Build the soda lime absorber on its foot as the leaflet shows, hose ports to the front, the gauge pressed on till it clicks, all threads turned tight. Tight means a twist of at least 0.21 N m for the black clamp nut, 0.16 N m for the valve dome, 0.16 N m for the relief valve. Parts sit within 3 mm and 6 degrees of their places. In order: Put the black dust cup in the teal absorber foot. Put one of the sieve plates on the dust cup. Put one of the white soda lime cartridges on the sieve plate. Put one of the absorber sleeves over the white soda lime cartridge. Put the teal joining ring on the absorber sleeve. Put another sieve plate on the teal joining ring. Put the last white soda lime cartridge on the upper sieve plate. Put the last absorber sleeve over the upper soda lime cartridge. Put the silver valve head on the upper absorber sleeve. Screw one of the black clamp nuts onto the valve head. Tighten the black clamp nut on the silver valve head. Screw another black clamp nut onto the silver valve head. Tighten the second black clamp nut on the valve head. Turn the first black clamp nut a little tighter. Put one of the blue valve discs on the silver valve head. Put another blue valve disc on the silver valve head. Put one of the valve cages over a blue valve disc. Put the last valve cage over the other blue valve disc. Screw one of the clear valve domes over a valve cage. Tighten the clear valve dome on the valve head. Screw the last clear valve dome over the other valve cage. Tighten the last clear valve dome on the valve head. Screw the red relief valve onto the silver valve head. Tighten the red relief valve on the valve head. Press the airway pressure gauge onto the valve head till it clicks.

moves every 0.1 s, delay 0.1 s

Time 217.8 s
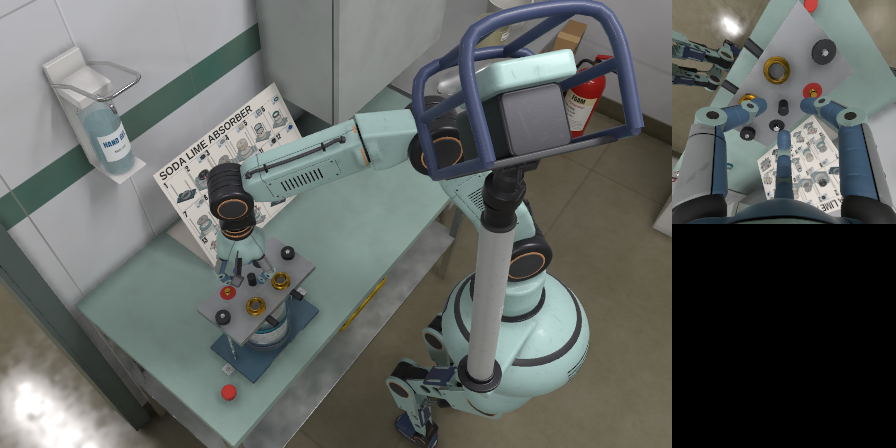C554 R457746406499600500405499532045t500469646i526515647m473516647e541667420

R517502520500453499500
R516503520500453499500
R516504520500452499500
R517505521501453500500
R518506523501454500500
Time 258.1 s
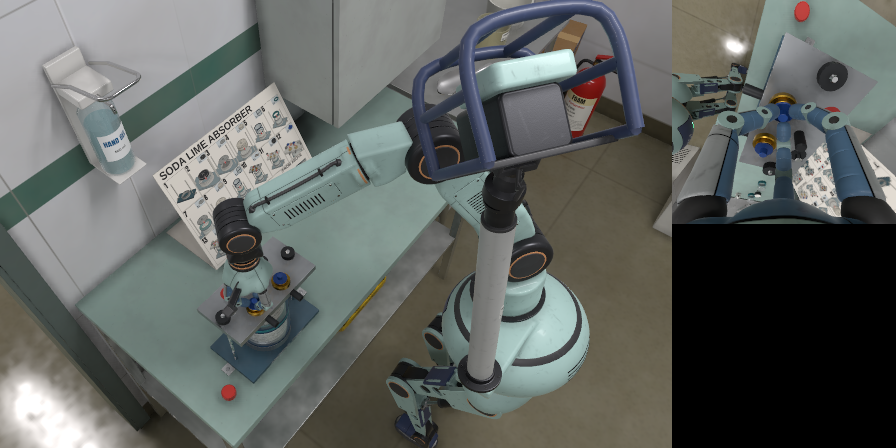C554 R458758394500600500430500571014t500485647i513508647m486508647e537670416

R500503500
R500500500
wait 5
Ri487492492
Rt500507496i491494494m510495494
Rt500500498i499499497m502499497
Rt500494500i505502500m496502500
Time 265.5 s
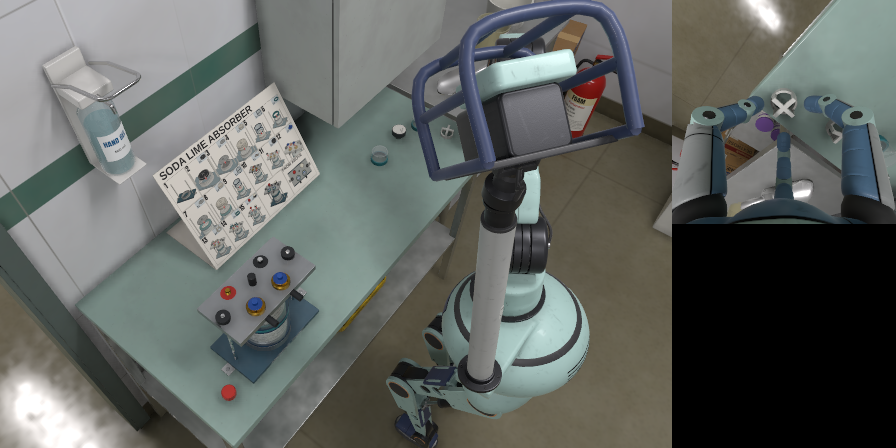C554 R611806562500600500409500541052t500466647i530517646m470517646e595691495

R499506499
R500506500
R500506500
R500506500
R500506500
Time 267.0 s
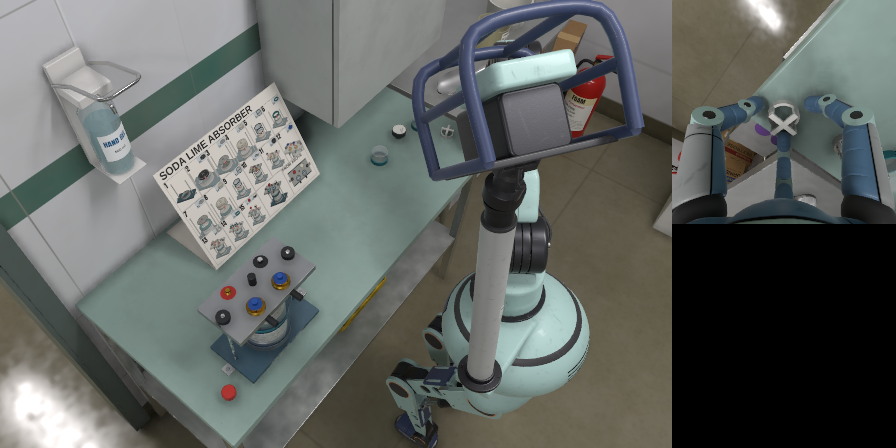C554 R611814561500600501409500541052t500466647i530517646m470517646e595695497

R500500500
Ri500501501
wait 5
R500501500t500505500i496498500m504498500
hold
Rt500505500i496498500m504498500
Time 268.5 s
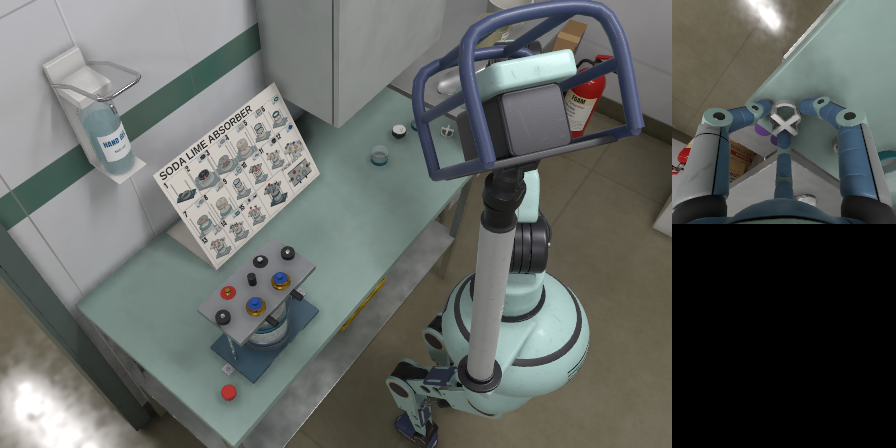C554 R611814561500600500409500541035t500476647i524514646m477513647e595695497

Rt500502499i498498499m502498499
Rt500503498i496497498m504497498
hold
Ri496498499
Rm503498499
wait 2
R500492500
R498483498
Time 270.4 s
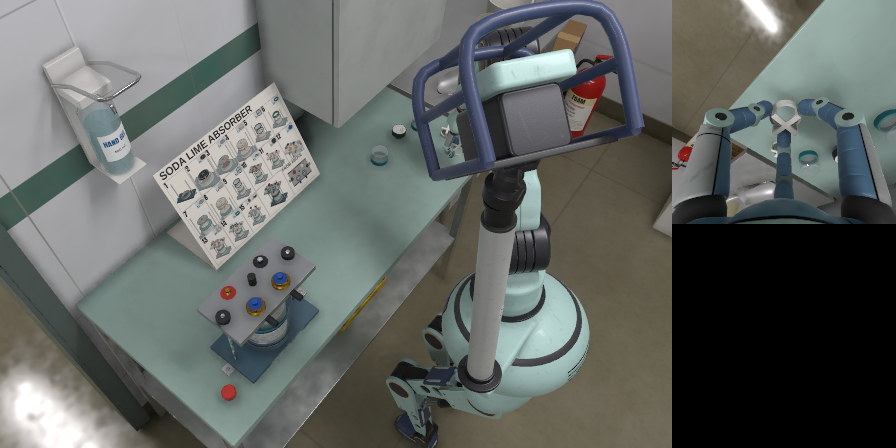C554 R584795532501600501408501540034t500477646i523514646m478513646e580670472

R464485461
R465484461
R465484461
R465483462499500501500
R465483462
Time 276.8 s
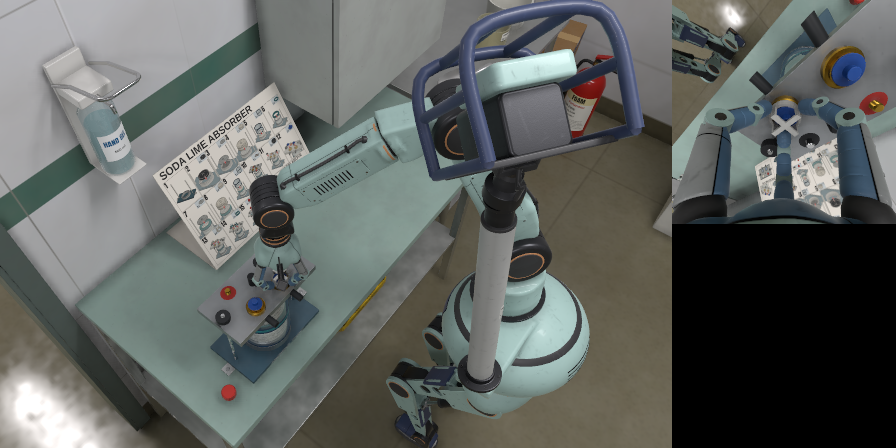C554 R471761409500600500407499536037t500475647i524514646m477513646e549663423

Rt500492500i506504500m494503500
Ri503502501
hold
hold
R500493500
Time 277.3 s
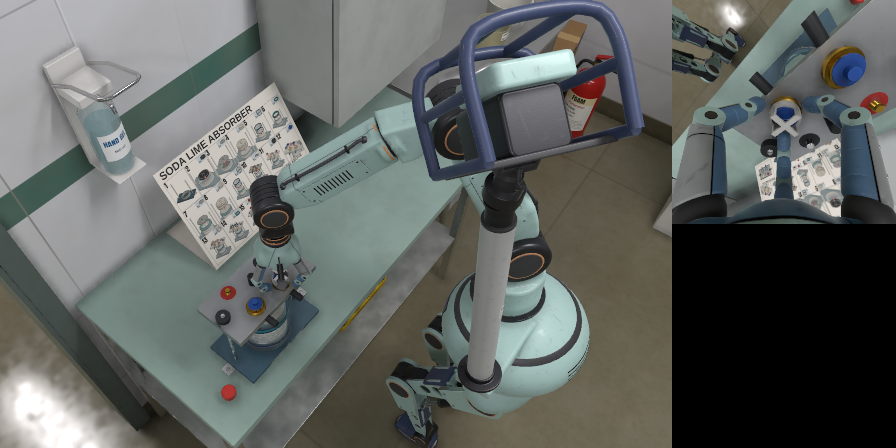C554 R471761409500600500407499536050t500467647i529516647m471516646e549663423

R500484500
R500479500
R501479501t500499500i501501500m499501501
R503483505
R506490510t500499500
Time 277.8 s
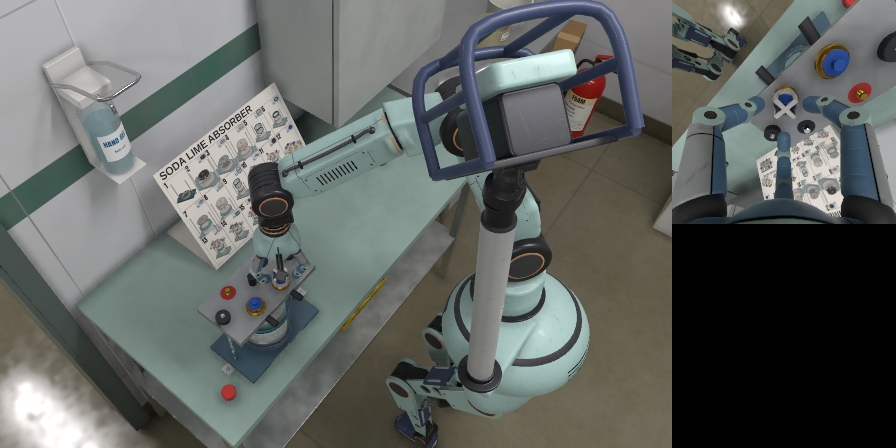C554 R472751410499600500407499536052t500466647i529517647m470517647e553661423

R512496517500501499500
R517501523
R521506530500501500500
R525510537500501500500
R528513540500502500500
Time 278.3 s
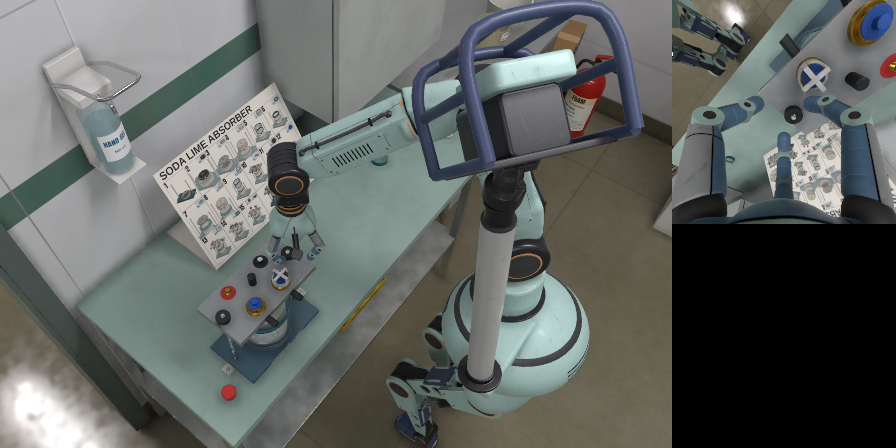C554 R482752424500600500407500538052t500466647i529517647m470517647e562658427

R529516541
R530516542501501499500
R529515541501502499500
R529515541
R529514542500502500500
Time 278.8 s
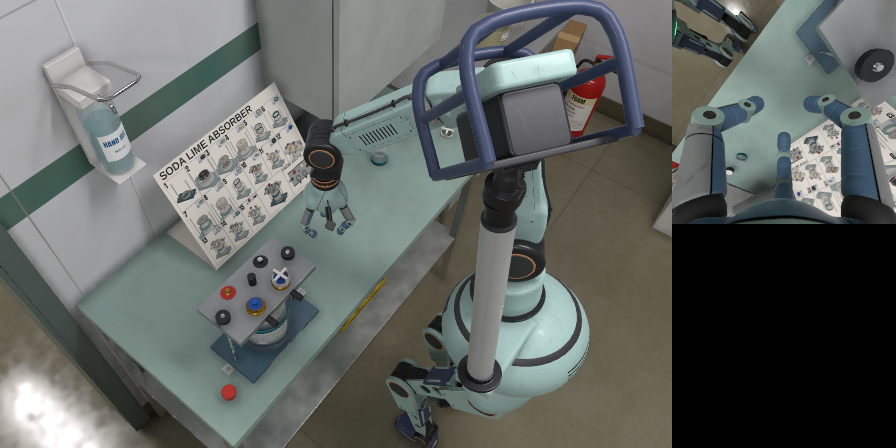C554 R498761447500600500409500540052t500466647i529517647m470517647e571655430

R530514542501503500500
R530513542501503499500
R530513542501503499500
R529513542
R529513542501502500500
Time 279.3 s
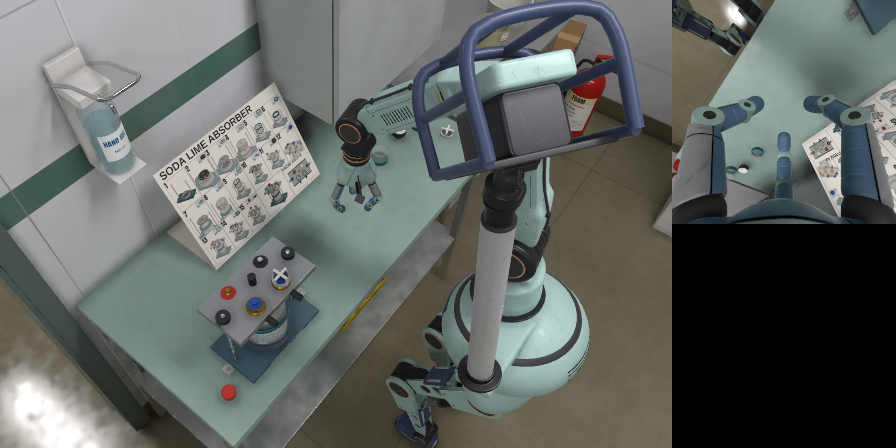C554 R515768470500600499411500545052t500466647i529517647m470517647e573655432

R529513543501503499500
R530514543501503499500
R529514543501503499500
R530514543501503499500
R529515542501502499500
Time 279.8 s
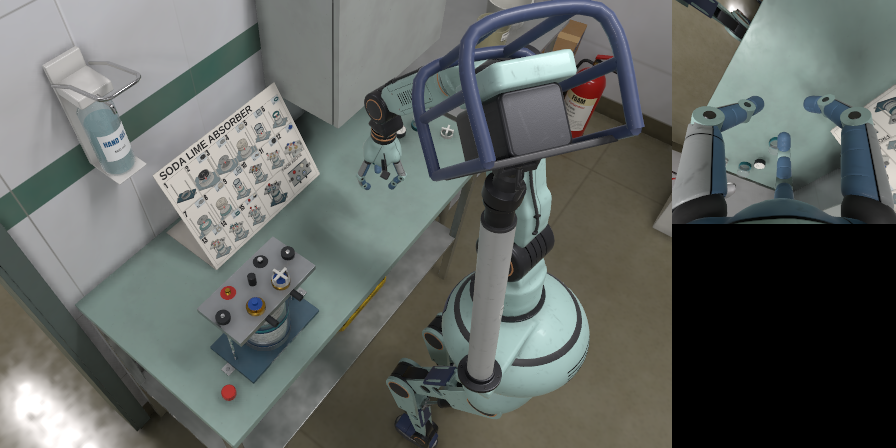C554 R531776493500600499413501550052t500466647i529517647m470517647e570657441

R529515542501502500500
R529515542501503500500
R529515543501503499500
R529516543501502499500
R529516543501502499500
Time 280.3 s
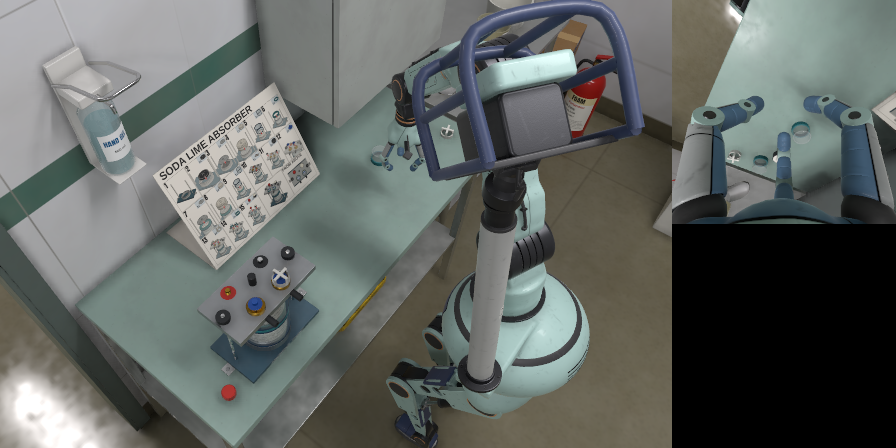C554 R547784516500600499415500553052t500466647i529517647m470517647e569663456

R529515542501503499500
R529515542
R529515542501502500500
R529515543501502500500
R529514543501502499500
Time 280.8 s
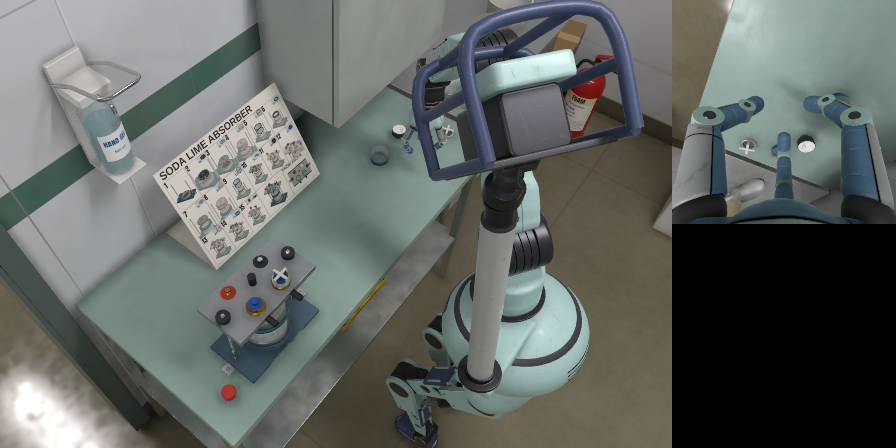C554 R564792538500600499418500557052t500466647i529517647m470517647e572673474

R529513543
R529513543501501500500
R529514542
R528514540501501500500
R524514535
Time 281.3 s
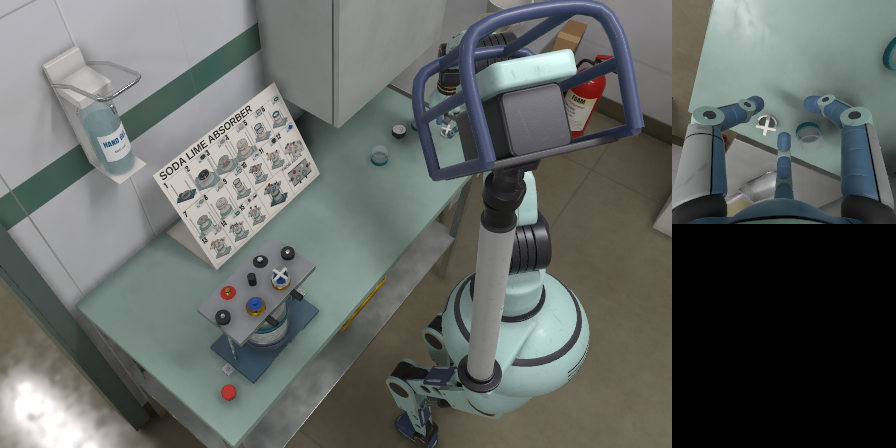C554 R580799561500600499419500559052t500466647i529517647m470517647e580687491

R520514529
R514514521
R509513514
R504509507
hold
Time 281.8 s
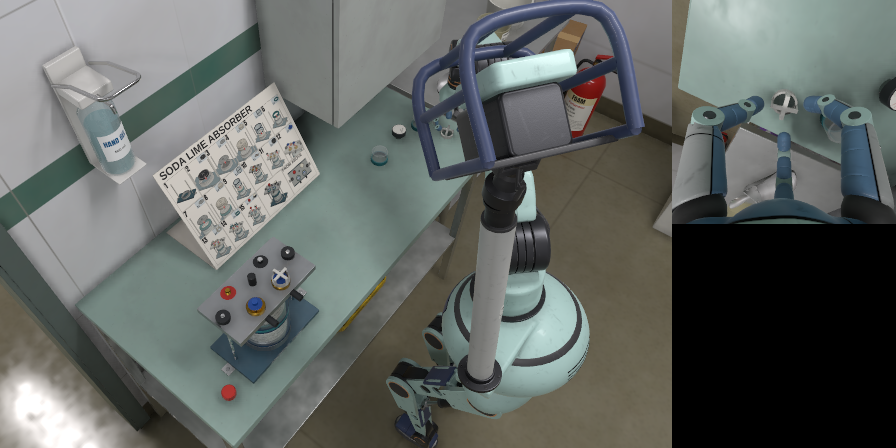C554 R587806571500600500419500559052t500466647i529517647m470517647e584698499

hold
hold
R499501500
R498503500
R499505499
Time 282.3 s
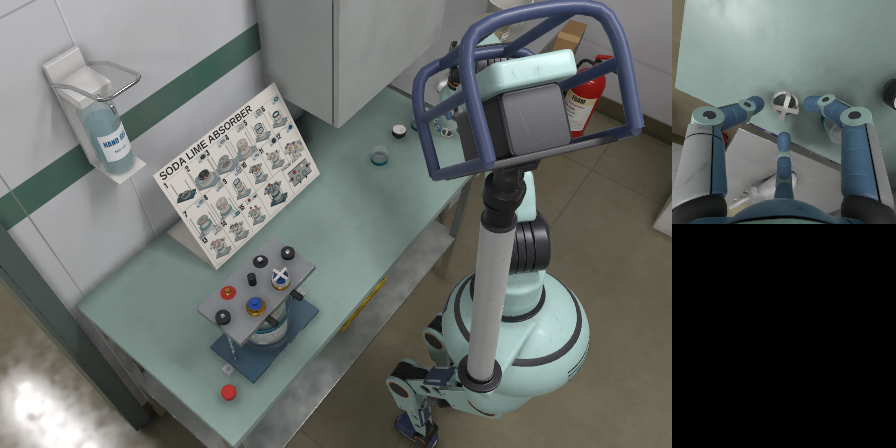C554 R587806571500600500419500559052t500466647i529517647m470517647e583698499

R499506499
R500506500
R500506500
R500506500
R500506500
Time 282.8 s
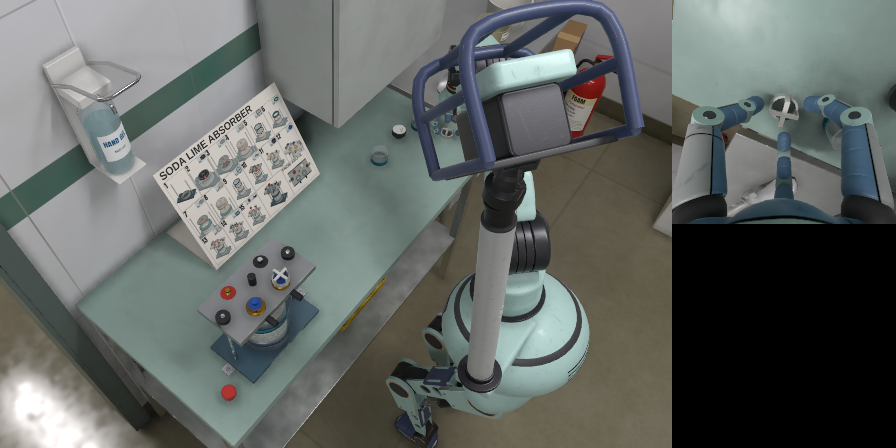C554 R587810571500600500419500559052t500466647i529517647m470517647e583699500

R500505500
R500505500
R500506500
R500506500
R500505500
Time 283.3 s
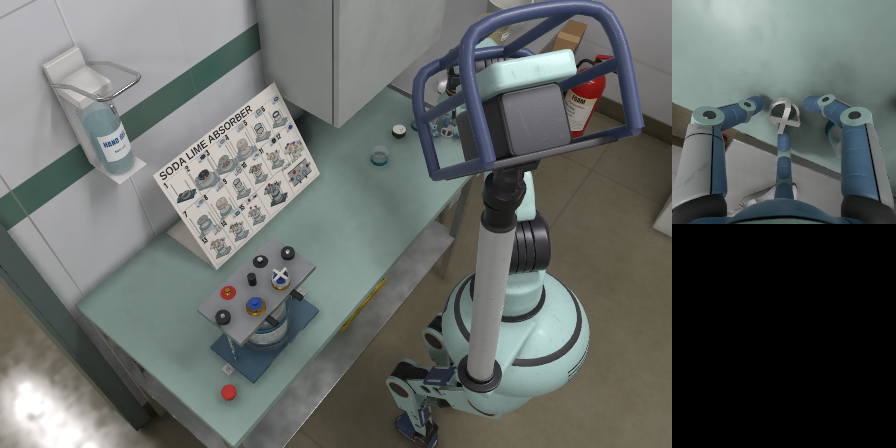C554 R587813571500600500419500559052t500466647i529517647m470517647e583701500

R500503500
R500503500
hold
R500500500
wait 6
R500501500t500506500i495497500m505497500
hold
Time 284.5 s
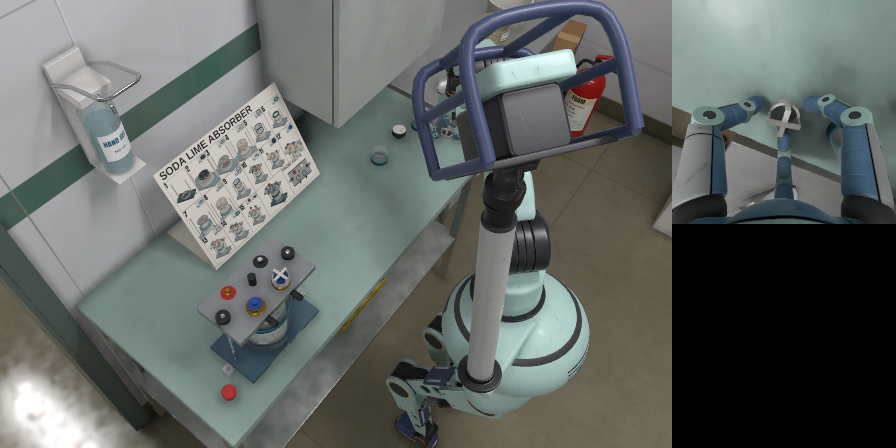C554 R587814571500600500419500559050t500467647i529516647m471517647e583701501

Rt500506500i495497500m505497500
Rt500506500i495497500m505497500
Rt500506500i495497500m505497500
Rt500506500i495497500m505497500
Rt500501499i498499499m502499499
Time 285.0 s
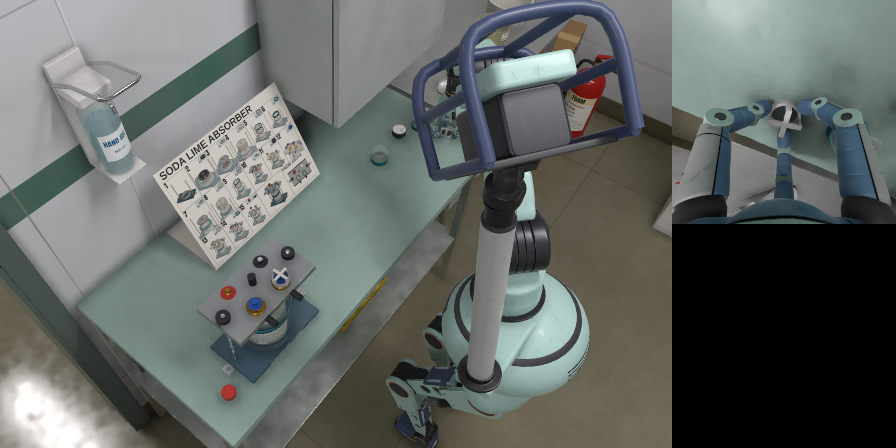C554 R587814571500600500419500559035t500476647i522513647m477513647e583701501

Rt500504498i495497498m505497498
hold
Rm505497498
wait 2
R499492499
R498483498
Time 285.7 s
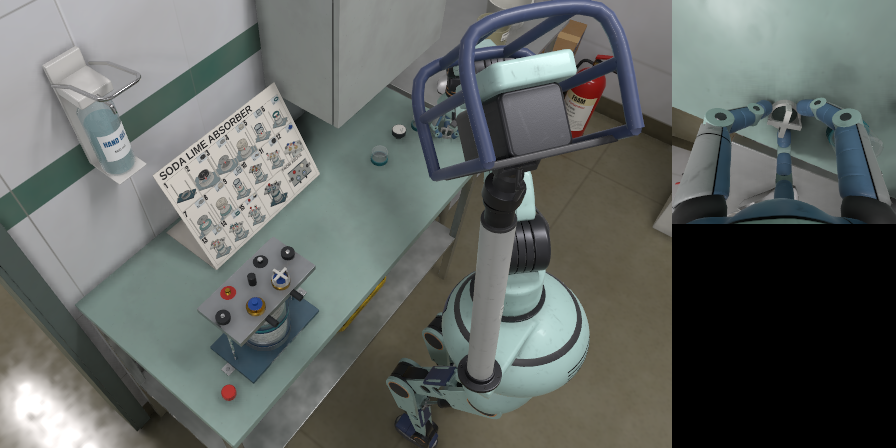C554 R587813571500600500419500559034t500476647i522513647m478513647e583701500

R495479493
R490480486
R484481478
R478482470500501500500
R473482463500502500500
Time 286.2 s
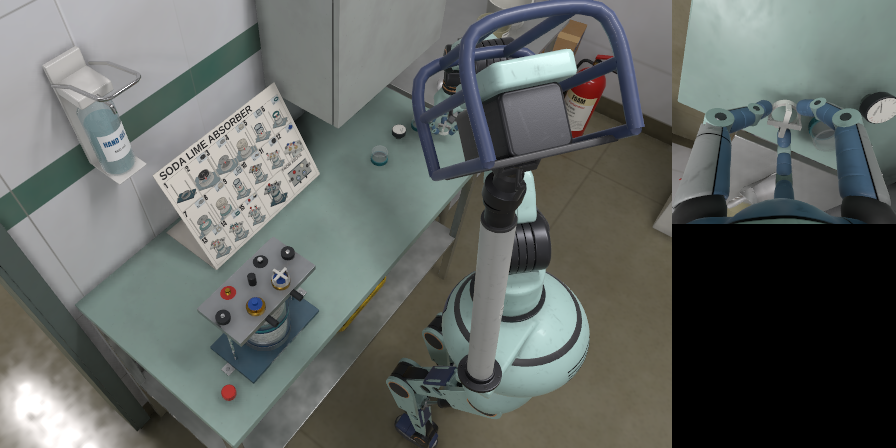C554 R580802562500600501420500559034t500476647i522513647m478513647e579688491

R471484459499502500500
R470485457499502500500
R470486458499502500500
R469485457499502500500
R469485457499502500500
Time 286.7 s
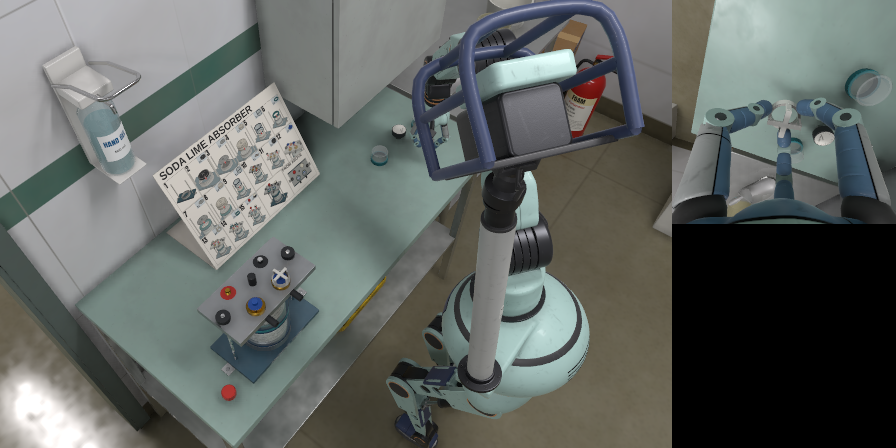C554 R563794539501600501422500563034t500476647i522513647m478513647e572673474

R469484458499502500500
R469484458499503500500
R470484458499503500500
R470484458499503501500
R469483458499503501500
